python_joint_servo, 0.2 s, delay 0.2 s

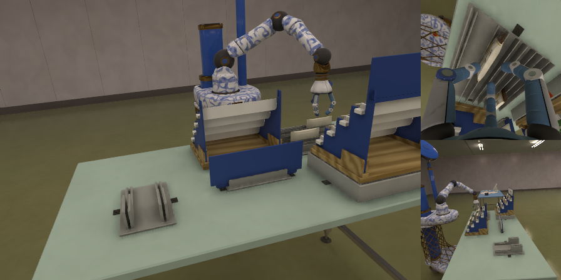R joints -76 55 -51 94 49 52 8, 451 333 96, 7 0 -100, 100 -2 7, 43, tips 0 -30 147, 25 15 147, -25 15 146. Torso joints 522. Base. Camera 1552 -500 492, -90 24 -36, 28 96 -7
arm.servo_j([-1.323, 0.961, -0.891, 1.649, 0.863, 0.913, 0.146])
arm.gripper.move(0.043)
arm.move_thumb(0.000, -0.030, 0.147)
arm.move_index(0.025, 0.015, 0.147)
arm.move_middle(-0.025, 0.015, 0.146)
torso.move(0.522)
base.move(0.000, 0.000, 0.000)

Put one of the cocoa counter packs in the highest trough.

arm.servo_j([-1.310, 0.983, -0.869, 1.643, 0.878, 0.890, 0.140])
arm.move_index(0.026, 0.015, 0.147)
